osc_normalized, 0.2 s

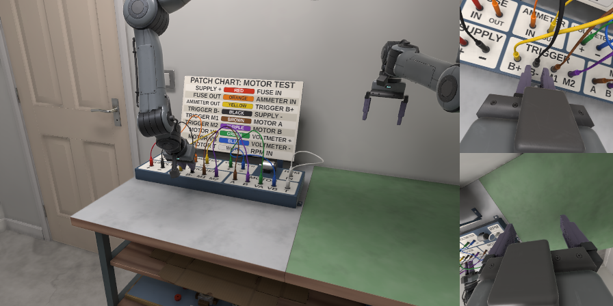R 370 -78 1122, 0 2 -100, 1 -100 -2, 94. L 24 476 948, 66 21 -72, 31 -95 0, 22. Base. Camera -732 -156 1353, 80 49 -34, 52 -85 1

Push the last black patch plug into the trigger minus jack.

[0.000, 0.000, 0.000, 0.000, 0.000, 0.000, -1.00, -0.202, -0.062, 0.166, -0.038, 0.097, 0.000, 0.52, 0.000, 0.000, 0.000]
